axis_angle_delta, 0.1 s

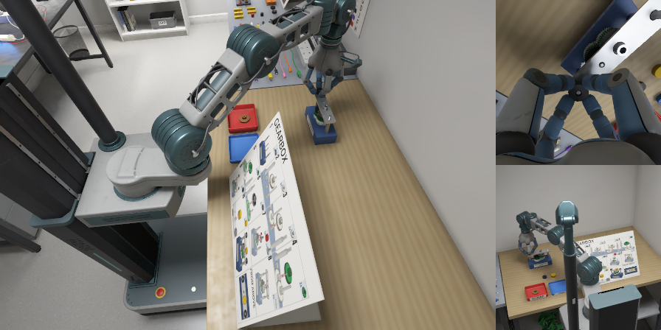R 658 265 977, 0 0 -100, -100 5 0, 23, tips 0 -20 157, 21 0 157, 0 22 157, -22 0 157. Base. Camera 372 -467 1553, 1 61 -80, 99 -9 -5

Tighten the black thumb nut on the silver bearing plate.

position: 0.0 0.0 0.0; rotation: 0.00 0.00 -1.00 25.3; gripper: 0.8; thumb: 0.0 1.1 -0.5; index: -1.9 0.0 -0.9; middle: 0.0 -1.7 -0.8; ring: 1.7 0.0 -0.8
base: 0.0 0.0 0.0
